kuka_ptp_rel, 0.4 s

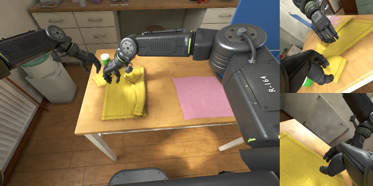R joints 100 14 -106 82 116 -42 -25, 521 89 63, 1 0 -100, 13 99 0, 20, tips 12 23 104, 18 56 105, 3 56 105, -10 56 102, -23 58 92. L joints 95 38 -104 61 134 -68 -73, 606 199 58, -1 0 -100, -9 100 0, 28, tips 13 -19 104, 18 -59 106, 3 -59 105, -10 -60 102, -24 -62 92. Torso joints 597. Base. Camera 130 -5 460, 62 -5 -79, -8 -100 0

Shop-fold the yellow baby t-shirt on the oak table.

R: PTP_REL {A1 3.63, A2 0.29, A3 -3.19, A4 9.15, A5 -2.31, A6 4.82, A7 6.89}
R: GRIP(22.5)
R: SET_middle({middle_x 0.0, middle_y 0.9, middle_z 0.0})
R: SET_ring({ring_x 0.0, ring_y 1.3, ring_z 0.0})
L: PTP_REL {A1 -1.51, A2 -1.21, A3 0.24, A4 -1.87, A5 0.00, A6 0.43, A7 -1.08}
L: GRIP(25.4)
L: SET_thumb({thumb_x -0.1, thumb_y -1.4, thumb_z 0.0})
L: SET_index({index_x 0.0, index_y 1.5, index_z -0.5})
L: SET_ring({ring_x 0.0, ring_y 0.9, ring_z 0.0})
